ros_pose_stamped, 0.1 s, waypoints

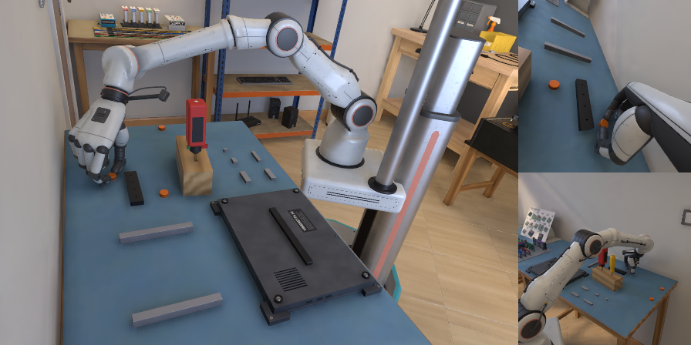R 688 408 798, 0 0 -100, 11 99 0, 6, tips 24 47 154, 25 86 156, 9 62 98, -14 57 88, -30 57 79. Base. Camera 294 1148 1345, 3 -85 -52, -99 -11 13
pose: {position: {x: 0.6878, y: 0.4078, z: 0.7977}, orientation: {x: -0.057, y: -0.998, z: -0.002, w: 0.001}}
gripper: {position: 0.0056}
thumb: {thumb_x: 0.0244, thumb_y: 0.0470, thumb_z: 0.1541}
index: {index_x: 0.0252, index_y: 0.0857, index_z: 0.1562}
middle: {middle_x: 0.0091, middle_y: 0.0621, middle_z: 0.0980}
ring: {ring_x: -0.0138, ring_y: 0.0572, ring_z: 0.0880}
little: {little_x: -0.0297, little_y: 0.0567, little_z: 0.0788}
base: {forward: 0.0000, left: 0.0000, turn_left: 0.000}

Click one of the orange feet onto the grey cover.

pose: {position: {x: 0.6877, y: 0.4069, z: 0.7966}, orientation: {x: -0.058, y: -0.998, z: 0.000, w: 0.003}}
gripper: {position: 0.0000}
thumb: {thumb_x: 0.0246, thumb_y: 0.0501, thumb_z: 0.1532}
index: {index_x: 0.0254, index_y: 0.0824, index_z: 0.1557}
middle: {middle_x: 0.0091, middle_y: 0.0620, middle_z: 0.0929}
ring: {ring_x: -0.0138, ring_y: 0.0582, ring_z: 0.0841}
little: {little_x: -0.0298, little_y: 0.0580, little_z: 0.0749}
base: {forward: 0.0000, left: 0.0002, turn_left: 0.000}
